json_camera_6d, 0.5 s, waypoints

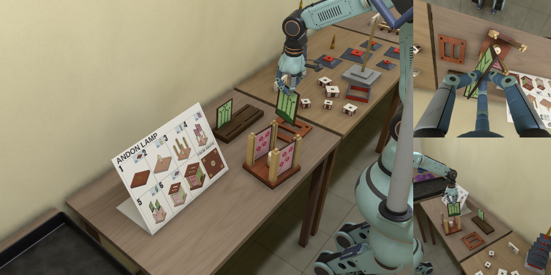R 289 -164 1423, 3 76 65, -84 37 -40, 0, tips 0 -10 146, 5 4 145, -6 5 145. Base. Camera 1104, -2 -77 -63
{"arm": {"position": [0.289, -0.164, 1.423], "rotation": [0.539, 0.534, -0.651, -0.842, 0.368, -0.395], "gripper": 0.000, "thumb": [0.000, -0.010, 0.146], "index": [0.005, 0.004, 0.145], "middle": [-0.006, 0.005, 0.145]}, "base": [0.000, 0.000, 0.000]}

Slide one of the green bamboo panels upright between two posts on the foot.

{"arm": {"position": [0.290, -0.139, 1.413], "rotation": [0.644, 0.477, -0.598, -0.764, 0.431, -0.480], "gripper": 0.003, "thumb": [0.000, 0.004, 0.138], "index": [-0.011, -0.007, 0.133], "middle": [0.009, -0.005, 0.134]}, "base": [0.000, 0.000, 0.000]}
